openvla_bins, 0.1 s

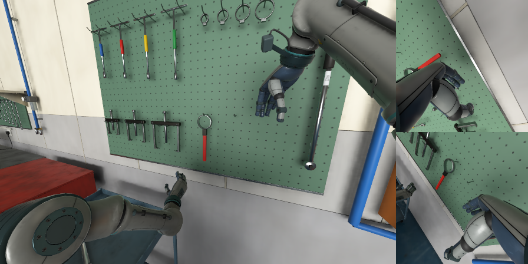R 204 -50 384, 0 98 21, -1 -21 98, 93, tips 15 -10 122, 21 103 119, 4 105 123, -13 105 119, -28 102 98. L -126 253 668, -58 -15 80, -78 38 -49, 50, tips 15 -15 122, 21 -80 123, 4 -80 123, -13 -80 120, -27 -82 106. Camera 1460, 0 -98 -21

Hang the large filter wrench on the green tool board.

128 128 128 128 128 128 255 128 128 128 128 128 128 128 128 128 128 128 128 128 128 128 116 133 133 118 124 120 137 128 128 128 128 128 128 128 128 128 128 128 128 128 128 128
